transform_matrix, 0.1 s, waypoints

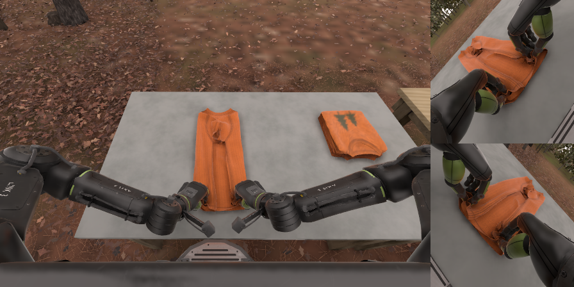R 290 -86 17, -4 7 -100, 92 39 -1, 0, tips 14 48 120, 16 61 125, 4 57 124, -13 54 122, -27 56 110. L 286 49 17, -2 -5 -100, -91 41 0, 0, tips 13 -49 120, 23 -57 125, 3 -60 124, -13 -54 121, -27 -56 109. Base. Head 0 55. Camera 93 0 648, 57 0 -82, 0 -100 0
right matrix: -0.392 0.919 -0.036 0.290 0.917 0.394 0.066 -0.086 0.075 -0.007 -0.997 0.017; gripper: 0.000; thumb: 0.014 0.048 0.120; index: 0.016 0.061 0.125; middle: 0.004 0.057 0.124; ring: -0.013 0.054 0.122; little: -0.027 0.056 0.110
left matrix: -0.407 -0.913 -0.020 0.286 -0.912 0.408 -0.053 0.049 0.057 -0.003 -0.998 0.017; gripper: 0.000; thumb: 0.013 -0.049 0.120; index: 0.023 -0.057 0.125; middle: 0.003 -0.060 0.124; ring: -0.013 -0.054 0.121; little: -0.027 -0.056 0.109
base: 0.000 0.000 0.000
head: 0.000 0.958

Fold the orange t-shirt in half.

right matrix: -0.387 0.921 -0.035 0.291 0.919 0.389 0.063 -0.088 0.072 -0.007 -0.997 0.024; thumb: 0.021 0.077 0.102; index: 0.020 0.037 0.115; middle: 0.005 0.048 0.120
left matrix: -0.406 -0.914 -0.027 0.286 -0.912 0.407 -0.049 0.051 0.055 0.004 -0.998 0.023; thumb: 0.021 -0.079 0.101; index: 0.020 -0.035 0.115; middle: 0.004 -0.049 0.120; ring: -0.013 -0.055 0.121
head: 0.001 0.954
